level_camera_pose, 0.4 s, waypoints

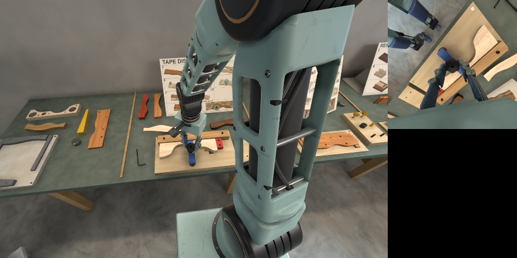R -12 575 372, 0 100 0, -90 0 44, 41. Base. Camera 681, 0 78 62, 100 0 0
R497644343500600500410500544041 B500500500

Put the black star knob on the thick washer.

R497644343499600500481500598027
